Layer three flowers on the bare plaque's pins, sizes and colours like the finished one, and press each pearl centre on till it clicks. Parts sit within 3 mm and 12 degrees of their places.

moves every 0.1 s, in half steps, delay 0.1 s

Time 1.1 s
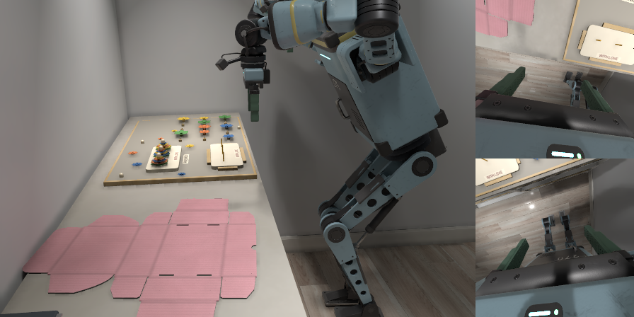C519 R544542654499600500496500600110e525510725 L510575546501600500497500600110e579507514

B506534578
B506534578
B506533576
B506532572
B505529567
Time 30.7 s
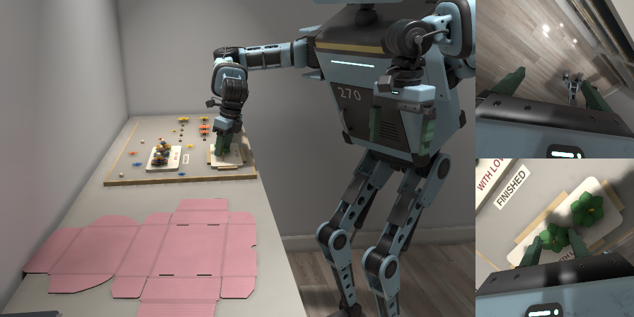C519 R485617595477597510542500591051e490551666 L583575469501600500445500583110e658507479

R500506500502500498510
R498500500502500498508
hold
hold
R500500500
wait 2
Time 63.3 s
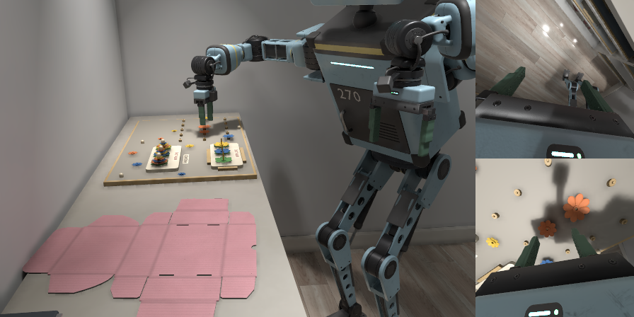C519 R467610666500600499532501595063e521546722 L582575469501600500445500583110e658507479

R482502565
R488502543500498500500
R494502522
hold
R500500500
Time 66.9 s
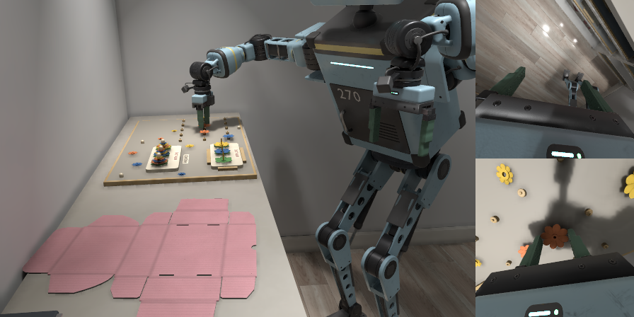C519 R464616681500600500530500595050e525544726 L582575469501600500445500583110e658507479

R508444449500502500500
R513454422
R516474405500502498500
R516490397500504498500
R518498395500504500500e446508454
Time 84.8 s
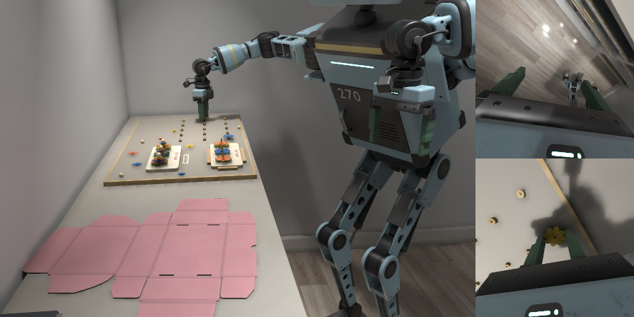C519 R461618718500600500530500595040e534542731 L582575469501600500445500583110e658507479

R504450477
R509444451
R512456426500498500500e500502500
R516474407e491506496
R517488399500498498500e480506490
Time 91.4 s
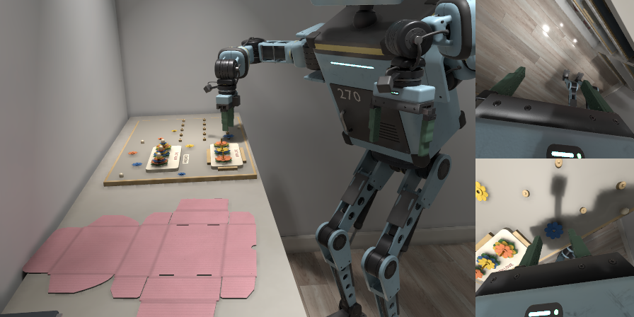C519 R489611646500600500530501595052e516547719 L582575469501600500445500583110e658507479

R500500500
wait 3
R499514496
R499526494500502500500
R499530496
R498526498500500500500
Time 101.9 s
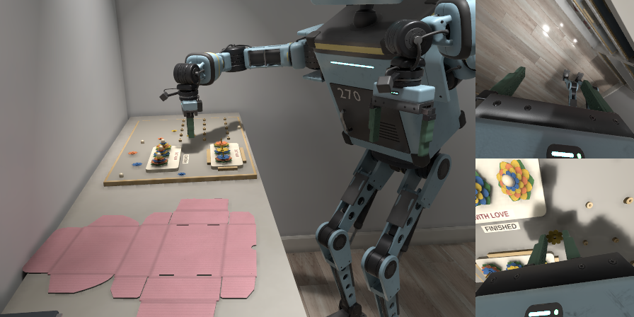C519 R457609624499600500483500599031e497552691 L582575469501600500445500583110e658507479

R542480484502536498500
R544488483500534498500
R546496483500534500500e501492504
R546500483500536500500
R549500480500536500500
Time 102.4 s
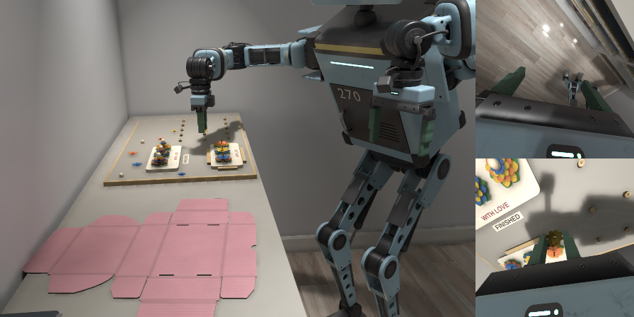C519 R469605620500600500517500599031e497550692 L582575469501600500445500583110e658507479

R551498480500534500500
R547500480500528500500
R540500484500520498500
R523500491500510498500
hold
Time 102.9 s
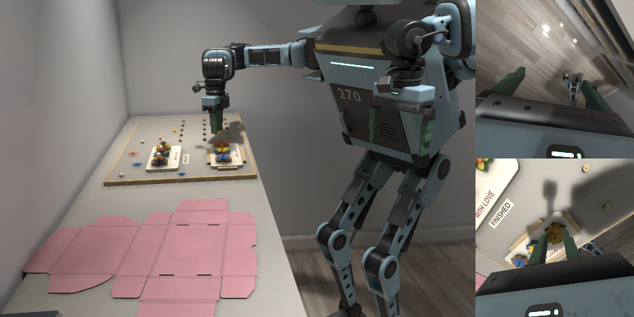C519 R481605615500600500541500591031e496550691 L582575469501600500445500583110e658507479

R500502500
hold
hold
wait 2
R509506496
R516512491
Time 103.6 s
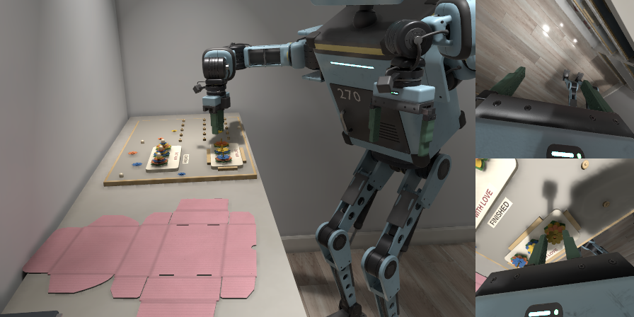C519 R481605615500600500541500591031e496550691 L582575469501600500445500583110e658507479

R513514493
R505514497
R500514500
R500514500
R500518500
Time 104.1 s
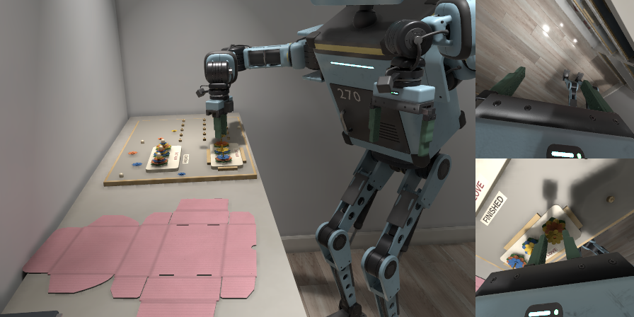C519 R484609613500600500541500591031e496552690 L582575469501600500445500583110e658507479

R500522500
R500520500
R500514500
R500508500
hold
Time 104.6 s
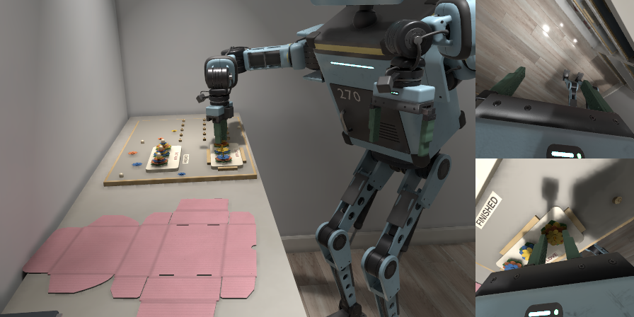C519 R484613613500600500541500591031e496554690 L582575469501600500445500583110e658507479

hold
R500500500500502500510
R500500500500502500509
hold
hold
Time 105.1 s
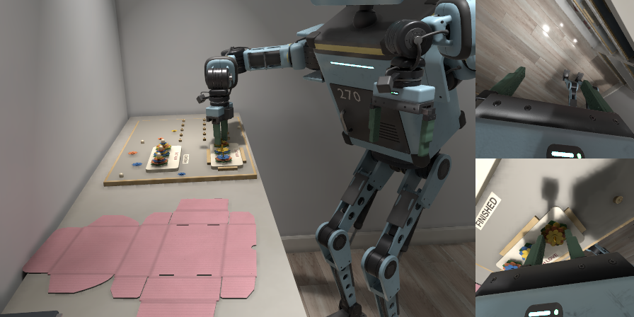C519 R484614613500600500542500591039e496554690 L582575469501600500445500583110e658507479

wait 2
R500486500
R500472500
R500460500
R500454500
R500460500
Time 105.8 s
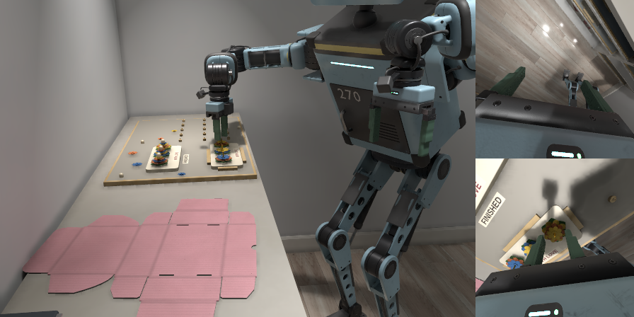C519 R484609613500600500542500591040e496552690 L582575469501600500445500583110e658507479

R500474500
R500486500
hold
hold
hold
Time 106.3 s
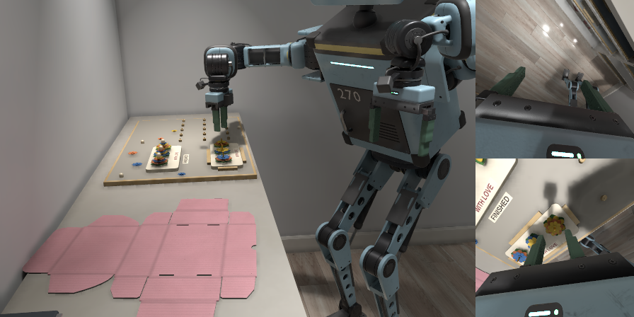C519 R484602613500600500542500591040e496550690 L582575469501600500445500583110e658507479

B502501500
B509507500
B518515500
B526522500
B533527500
B538531500
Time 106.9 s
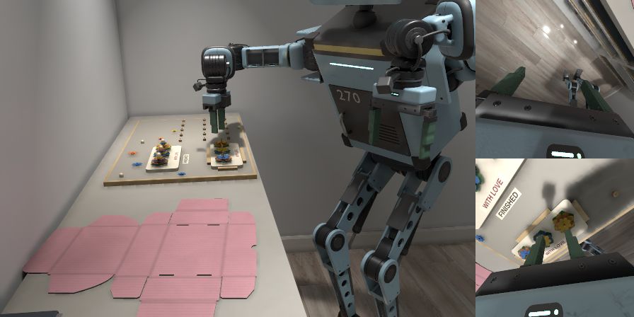C519 R482602608500600499542500591040e493550682 L581574464501600500445500583110e655507470

B539532500
B538531501
B535529501
B529524500
B522518500
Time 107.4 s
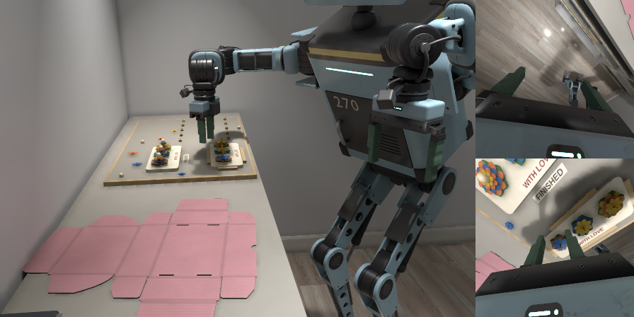C519 R473602579500600500542500591040e485550656 L572575435501600500445500583110e648507445

B513511500
hold
hold
R477500509500498500500 B500500500
R449500510500494500504
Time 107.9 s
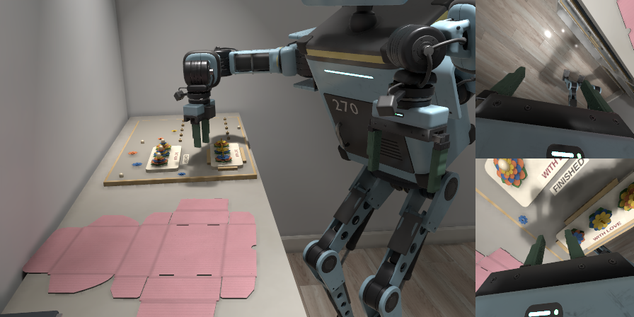C519 R471602571500600500542500591040e483550648 L570575427501600501445500583110e645507437

R421502512500490500500
R402500517500486500500
R394500523498482500500
R392500523498480500500
R392504521500480500500
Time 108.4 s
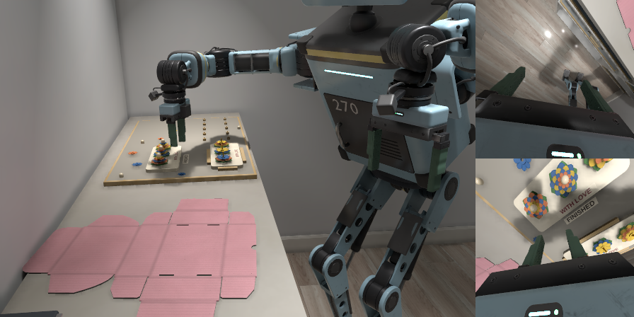C519 R449602576501600500532500595044e482550646 L570575427501600500445500583110e645507437

R394510519500482502500
R402526517500482502500
R416540517498484502500
R445546511498490502500
R474542505500496502500
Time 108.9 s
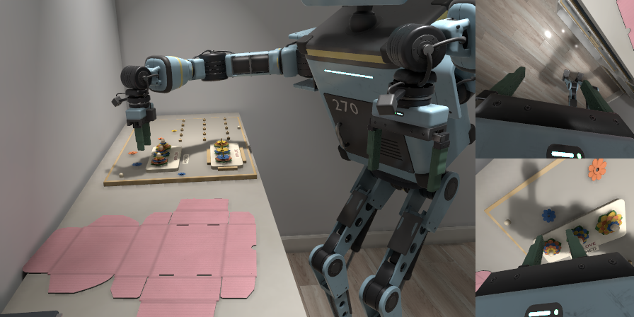C519 R423607581501600500516500599044e479552635 L570575427501600500445500583110e645507437

R492524500500498502500
hold
hold
hold
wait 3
R495512493
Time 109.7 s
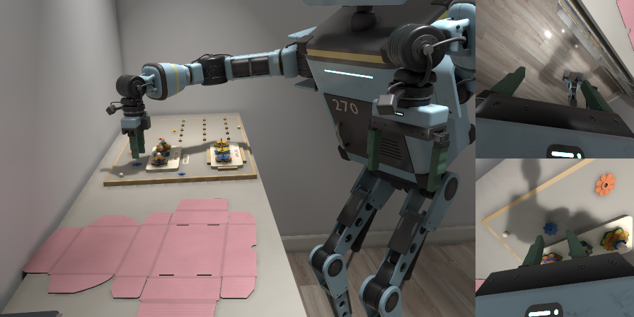C519 R419613581500600500513500599044e478554632 L570575427501600500445500583110e645507437

R487522488
R490528490
R495528497
R500524500
R500516502
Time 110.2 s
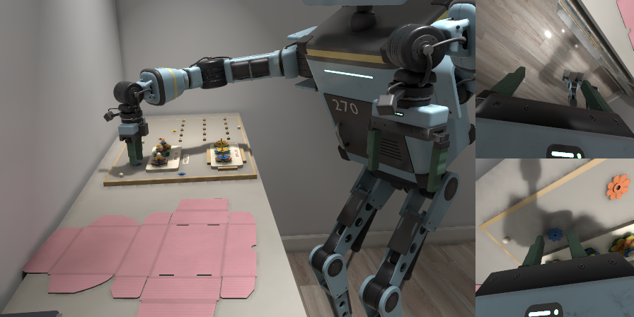C519 R417618580500600500513500599044e478557628 L570575427501600500445500583110e645507437

hold
hold
R500500498500500500484
hold
R500500500
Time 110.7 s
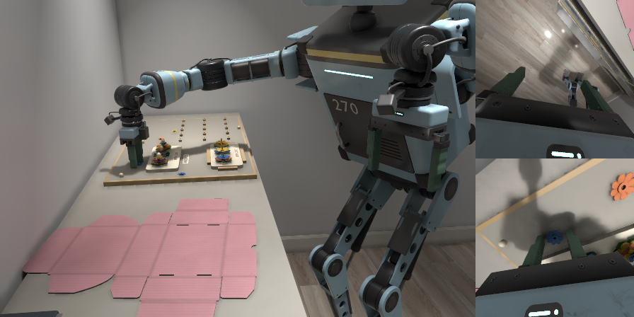C519 R417620580500600500513500599043e478558628 L570575427501600500445500583110e645507437

hold
hold
R500500500500500500496
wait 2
R500484500
R504466501
R519446504500502500500
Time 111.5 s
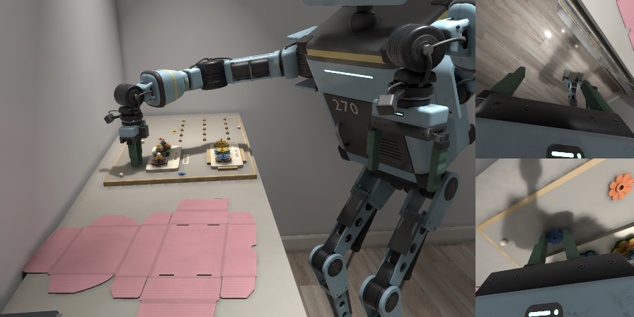C519 R417619580500600500513500599031e478557628 L570575427501600500445500583110e645507437

R539436511500506500500e508470549
R565444518500510500500e516468572
R589464525502512498500e524482581
R599484527502514498500
R601494527500516498500
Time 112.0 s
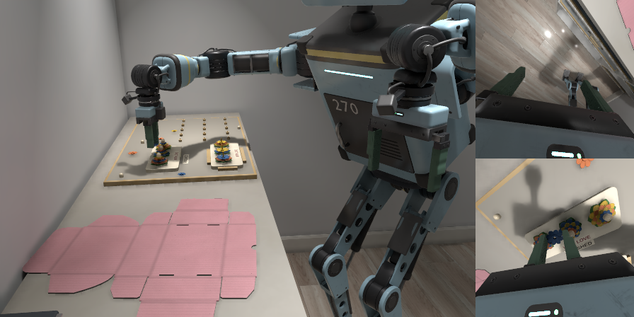C519 R434605584499600500521500598031e481551643 L570575427501600500445500583110e645507437

R603500526500516498500
R603500526500516498500
R603500526502516498500
R601502527502516498500
R597502526500514498500
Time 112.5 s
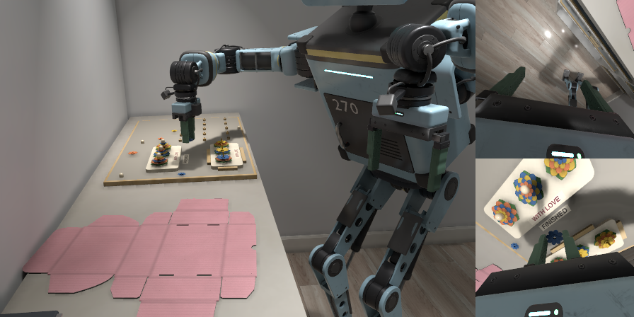C519 R458605591500600500534500594031e491550662 L570575427501600500445500583110e645507437

R590502523500510498500
R571500517500506498500
R547500511500504500500
R522502506
hold
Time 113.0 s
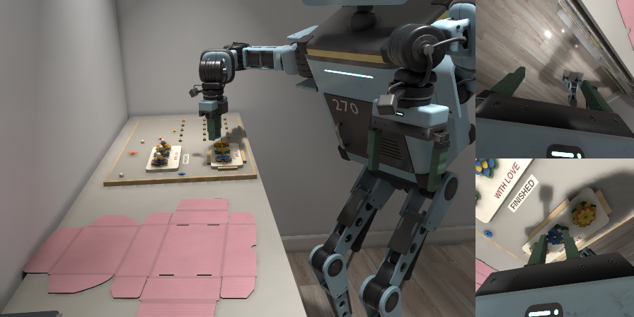C519 R480605596500600500542501591031e499548672 L570575427501600500445500583110e645507437

R500500500
hold
hold
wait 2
R515504495
R529508490
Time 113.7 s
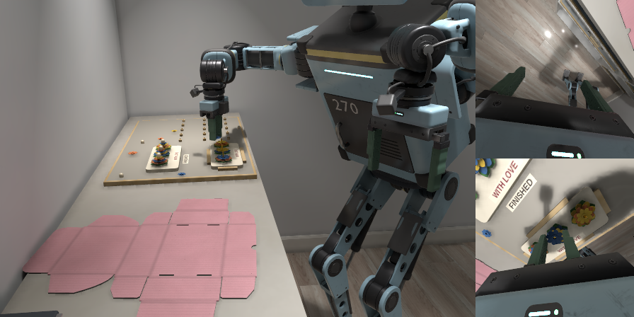C519 R480605596500600500542500591031e499548672 L570575427501600500445500583110e645507437

R525512493
R515516495
R508516498
R502516500
R500518500
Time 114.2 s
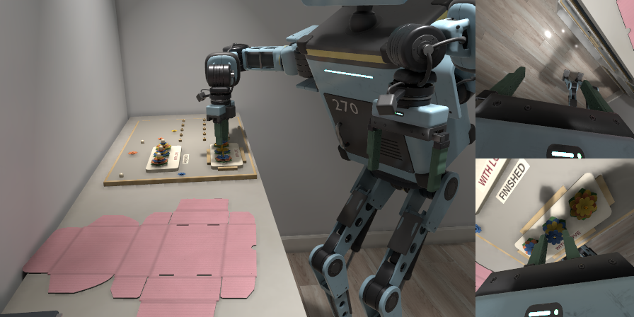C519 R485609595500600500542500591031e498549672 L570575427501600500445500583110e645507437

R500522500
R500522500
R500518500
hold
R500502500
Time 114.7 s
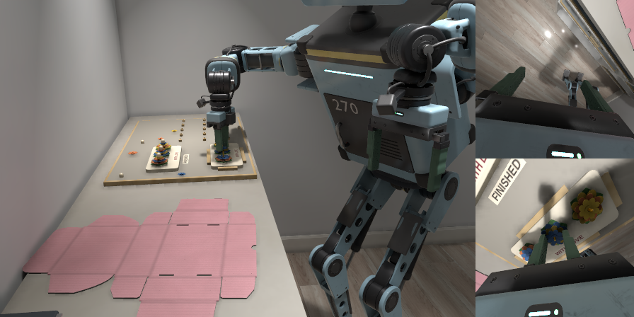C519 R485614595500600500542500591031e498550671 L570575427501600500445500583110e645507437

hold
hold
R500500500502500500510
R500500500502500500509
hold
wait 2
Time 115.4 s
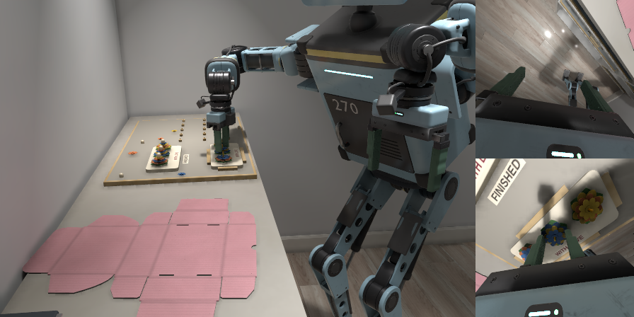C519 R485614595500600500542500591040e498550671 L570575427501600500445500583110e645507437

hold
R498476500
R490454502498500500504
R457458509
R421474514500496500500
R402486517500494498500e490494490
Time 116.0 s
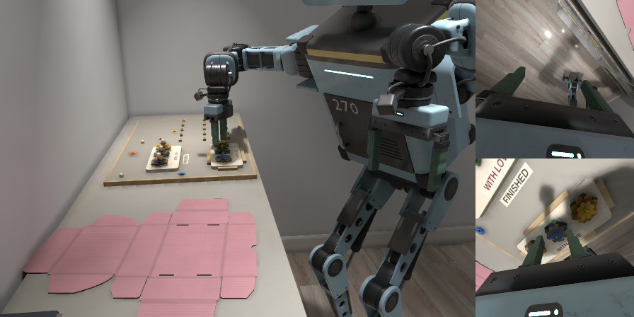C519 R481607596500600499542501591044e499549672 L570575427501600500445500583110e645507437

R396496519500494498500e484494483
R394500519500492500500
R396500519500490502500
R396500519500490502500
R394502519500490502500
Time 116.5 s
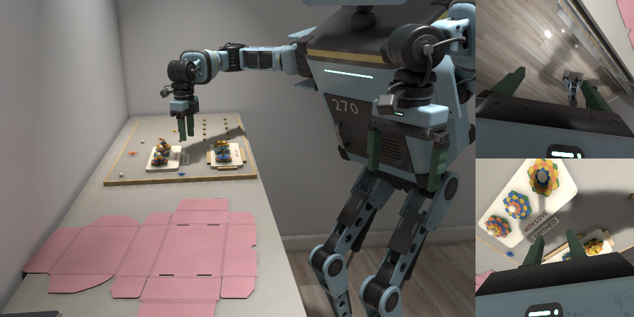C519 R453605601501600500536500593044e494548667 L570575427501600500445500583110e645507437

R394502519500490502500
R394502519500490502500
R396502519500490500500
R397504516500492500500
R409512514500494502500
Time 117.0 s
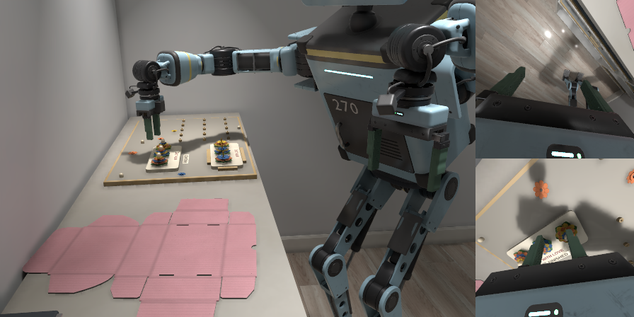C519 R425605606501600500527500596044e486550653 L570575427501600500445500583110e645507437

R421520512500494502500
R445530509
R474538505500498502500
R493532504500498502500
R498516500
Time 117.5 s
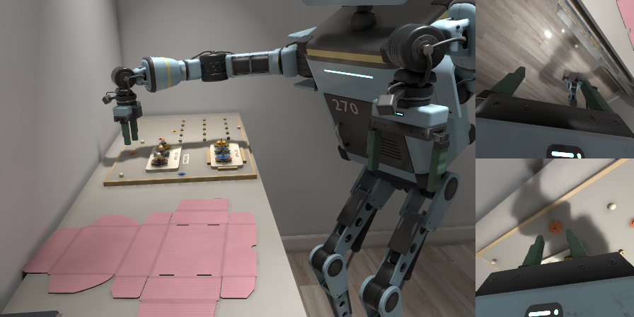C519 R407611609501600500522500597044e479553636 L570575427501600500445500583110e645507437

hold
hold
hold
hold
hold
R500512500
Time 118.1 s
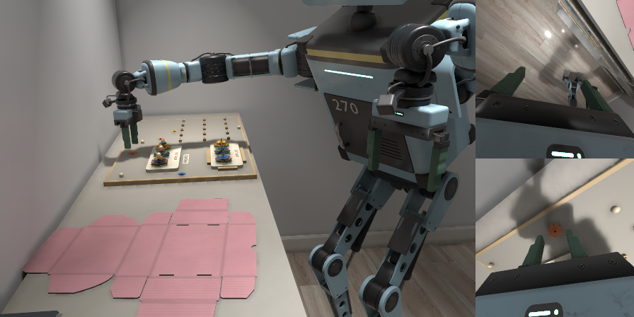C519 R407613609500600500522500598044e479554636 L570575427501600500445500583110e645507437

R502524502
R502528500
R500526500
R500520500
R500512500
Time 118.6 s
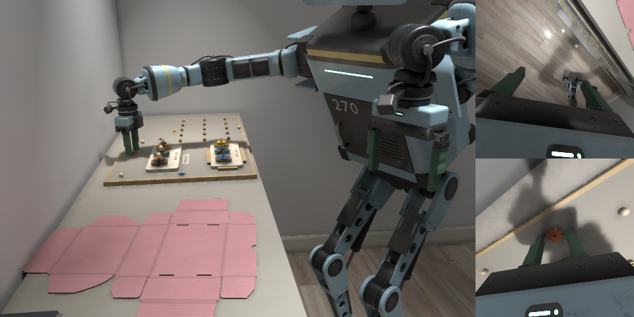C519 R407619609501600500522500598044e479556636 L570575427501600500445500583110e645507437

hold
R500502500
R500500500500500500484
hold
hold
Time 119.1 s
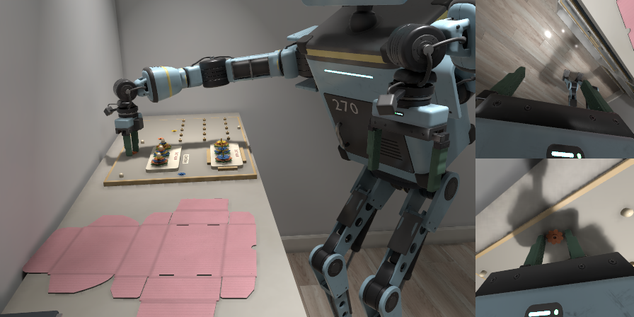C519 R407620609500600500522500598040e479557636 L570575427501600500445500583110e645507437

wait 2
R498500502500500500496
hold
R500500500
hold
R500498500
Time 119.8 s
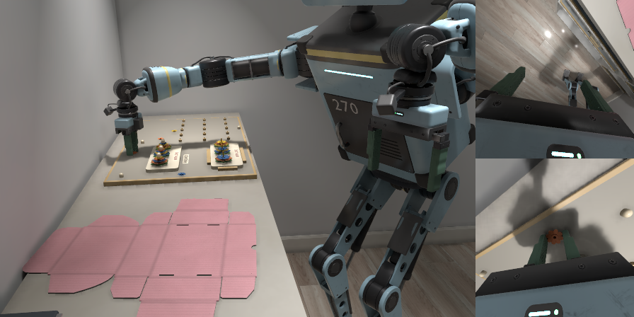C519 R407620609500600500522500598031e479557635 L570575427501600500445500583110e645507437

R500484500
R505464497
R524442489500502500500
R545432481500504500500e515466554
R570446472500506500500
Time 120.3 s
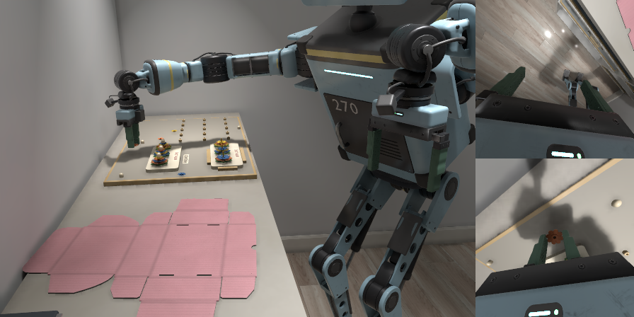C519 R411611607500600500523500597031e480554639 L570575427501600500445500583110e645507437

R589468466500506500500
R600486460502508498500
R604496457502510498500
R606500457500510498500
R606500457500510498500
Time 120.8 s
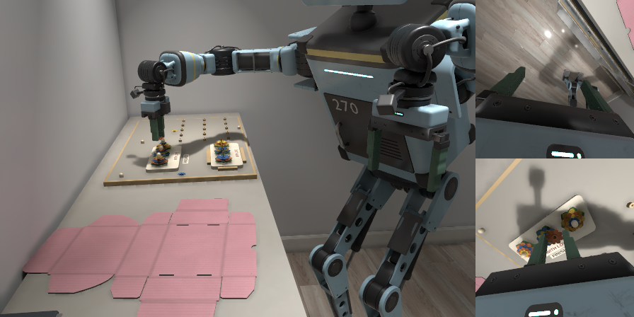C519 R435605597499600501530500595031e486550655 L570575427501600500445500583110e645507437

R606502457500508498500
R604502457500508498500
R603502455500510498500
R603502455500510498500e497498496
R602502457500508498500e494498489
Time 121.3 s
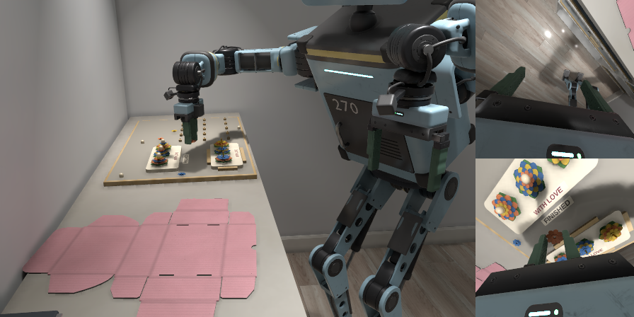C519 R464605586500600500538500592031e489550660 L570575427501600500445500583110e645507437

R596500461500506498500e489500484
R575502469e489502484
R553500477500502498500e491506484
R526498489
R509502496500500500500
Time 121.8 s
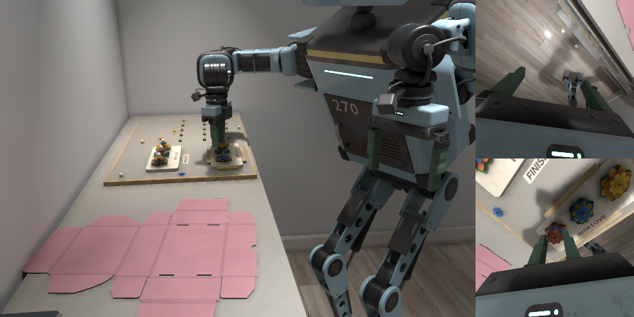C519 R484605578500600500542500591031e487550656 L570574427501600500445500583110e645507437

hold
hold
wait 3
R507506496
R515512493
R513516493
